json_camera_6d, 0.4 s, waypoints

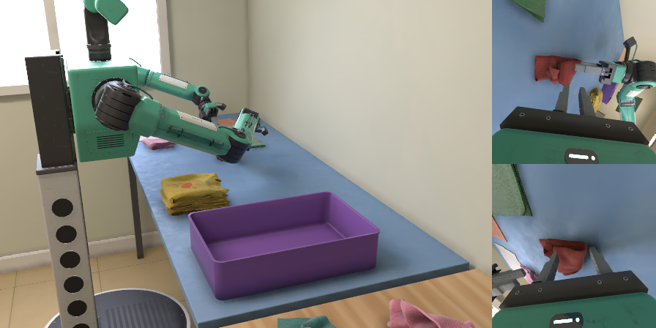R -48 -46 2196, -28 65 71, 35 76 -55, 62. L -125 -143 2258, 38 80 -46, 27 -58 -77, 20. Base. Camera 740, -2 -94 -34
{"right": {"position": [-0.048, -0.046, 2.196], "rotation": [0.892, -0.096, 0.441, 0.353, 0.758, -0.549], "gripper": 0.062}, "left": {"position": [-0.125, -0.143, 2.258], "rotation": [0.883, -0.171, 0.438, 0.270, -0.577, -0.770], "gripper": 0.020}, "base": [0.000, 0.000, 0.000]}

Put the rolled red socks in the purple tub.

{"right": {"position": [-0.066, -0.044, 2.195], "rotation": [0.920, -0.118, 0.373, 0.327, 0.754, -0.569], "gripper": 0.062}, "left": {"position": [-0.125, -0.143, 2.259], "rotation": [0.883, -0.173, 0.437, 0.268, -0.579, -0.770], "gripper": 0.020}, "base": [0.000, 0.000, 0.000]}
